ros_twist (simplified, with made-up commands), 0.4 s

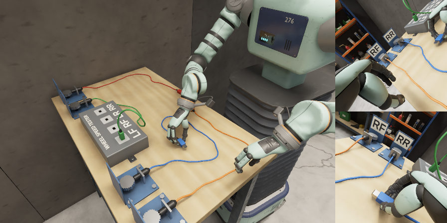R 507 49 22, -1 29 -96, 100 10 2, 13, tips 13 26 104, 17 52 105, 3 52 105. L 427 263 80, 12 -16 -98, -99 9 -13, 31, tips 13 -18 104, 18 -61 105, 4 -61 105. Base. Camera 765 490 546, -34 -71 -61, -89 46 -3

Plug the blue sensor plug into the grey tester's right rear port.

right_twist: {linear: {x: 0.016, y: -0.041, z: 0.095}, angular: {x: -0.32, y: -0.42, z: 0.40}}
right_gripper: {position: 0.001}
right_thumb: {thumb_x: 0.000, thumb_y: 0.000, thumb_z: 0.000}
right_index: {index_x: 0.000, index_y: 0.000, index_z: 0.000}
right_middle: {middle_x: 0.000, middle_y: 0.000, middle_z: 0.000}
left_twist: {linear: {x: 0.000, y: 0.000, z: 0.000}, angular: {x: 0.00, y: 0.00, z: 0.00}}
left_gripper: {position: 0.031}
left_thumb: {thumb_x: 0.000, thumb_y: 0.000, thumb_z: 0.000}
left_index: {index_x: 0.000, index_y: 0.000, index_z: 0.000}
left_middle: {middle_x: 0.000, middle_y: 0.000, middle_z: 0.000}
cmd_vel: {linear: {x: 0.000, y: 0.000}, angular: {z: 0.000}}
